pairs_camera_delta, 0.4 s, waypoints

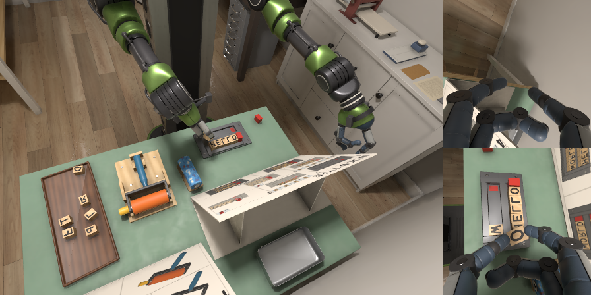R -51 -48 770, 41 50 76, 40 65 -64, 0, tips 0 -19 146, 12 18 147, -12 -22 98. L 391 7 726, 17 81 56, 66 33 -68, 8, tips 0 24 146, 12 -23 147, -12 21 97. Base. Camera 719, 12 -52 -85

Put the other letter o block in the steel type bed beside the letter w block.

R: position x=+20 y=-17 z=+55 rotation rx=+17.4 ry=+7.0 rz=+16.0 grip=+1 thumb thumb_x=+0 thumb_y=+5 thumb_z=-2 index index_x=+0 index_y=-8 index_z=-3 middle middle_x=+0 middle_y=+0 middle_z=+0 | L: position x=-1 y=+0 z=+0 grip=-1 thumb thumb_x=+0 thumb_y=+0 thumb_z=+0 index index_x=+0 index_y=+0 index_z=+0 middle middle_x=+0 middle_y=+0 middle_z=+0 | base forward=+0 left=+0 turn_left=+0.0
